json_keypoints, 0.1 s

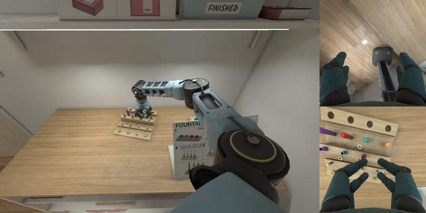R 581 -397 112, 8 -9 -99, -71 -70 0, 21, tips 19 -19 131, 19 18 131, -19 18 131, -19 -18 131. L 509 214 386, 0 0 -100, 0 -100 0, 112, tips 19 66 131, 19 -66 131, -19 -66 131, -19 66 131. Base. Head -46 41. Camera 114 -61 684, 52 -54 -66, -72 -70 0
{"right": {"points": [571.8, -386.6, 231.1, 595.9, -382.5, 111.8, 566.9, -411.1, 111.9], "thumb": [19.1, -18.7, 130.7], "index": [18.6, 18.2, 131.4], "middle": [-18.6, 18.1, 131.4], "ring": [-18.6, -17.9, 130.6]}, "left": {"points": [509.6, 213.8, 506.1, 509.5, 148.1, 386.0, 509.4, 279.8, 386.2], "thumb": [18.6, 66.1, 131.0], "index": [18.6, -66.1, 131.0], "middle": [-18.6, -66.1, 131.0], "ring": [-18.6, 66.1, 131.0]}, "base": [0.0, 0.0, 0.000], "head": [-0.799, 0.721]}

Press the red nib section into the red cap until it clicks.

{"right": {"points": [589.9, -365.1, 208.1, 615.7, -361.7, 89.2, 586.7, -390.3, 89.1], "thumb": [19.1, -18.7, 130.8], "index": [18.6, 18.7, 130.9], "middle": [-18.6, 18.2, 130.9], "ring": [-18.6, -17.5, 130.6]}, "left": {"points": [509.6, 214.3, 506.0, 509.4, 148.6, 385.9, 509.4, 280.3, 386.1]}, "head": [-0.797, 0.721]}
